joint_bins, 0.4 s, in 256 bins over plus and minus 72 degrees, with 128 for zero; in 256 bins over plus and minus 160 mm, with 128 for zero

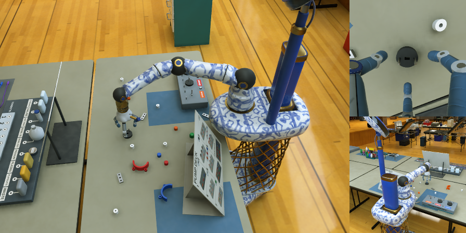R joints -158 -80 -120 52 -62 74 -2, 686 -1 857, 0 1 -100, 91 43 1, 84, tips 0 -50 146, 43 25 146, -44 25 146. Torso joints 579. Base. Camera 542 1174 2166, -7 -68 -73, -99 12 -1

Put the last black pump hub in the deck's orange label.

127 122 126 125 126 124 127 94 128 142 128 116 121 128 139 121 128 128 128 128 128
